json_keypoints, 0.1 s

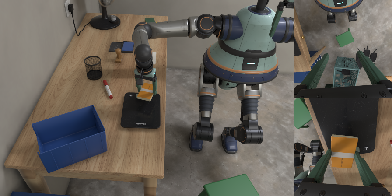R 329 -486 79, -18 6 -98, -25 -97 -2, 61. L 348 -2 397, 0 0 -100, 0 100 0, 80. Camera 1198 -436 843, -73 -4 -68, -7 100 1
{"right": {"points": [350.1, -493.7, 197.3, 338.8, -447.0, 80.2, 318.8, -525.4, 78.8]}, "left": {"points": [347.6, -2.3, 516.9, 347.7, 47.5, 396.9, 347.9, -52.5, 397.0]}}

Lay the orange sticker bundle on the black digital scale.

{"right": {"points": [389.8, -504.2, 193.5, 379.9, -463.1, 75.5, 358.7, -531.9, 75.3]}, "left": {"points": [347.8, -2.1, 517.0, 347.7, 47.8, 396.9, 347.9, -52.2, 397.0]}}
